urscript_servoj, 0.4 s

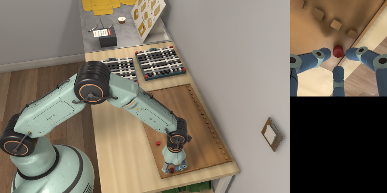R joints 148 50 92 5 44 71, -489 -297 45, 0 0 -100, -74 67 0, 26, tips 0 -22 147, 18 10 147, -18 10 146. Torso joints 291. Base. Camera -702 254 1073, 37 -59 -72, -85 -53 0
servoj([2.5755, 0.8748, 1.6032, 0.0906, 0.7684, 1.2378])
rq_move(208)
set_thumb([0.000, -0.022, 0.147])
set_index([0.018, 0.010, 0.147])
set_middle([-0.018, 0.010, 0.146])
set_torso([0.291])
set_base([0.000, 0.000, 0.0000])

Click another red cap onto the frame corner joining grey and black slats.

servoj([2.5720, 0.9030, 1.6041, 0.0938, 0.7395, 1.2371])
set_index([0.018, 0.011, 0.147])
set_middle([-0.018, 0.011, 0.146])
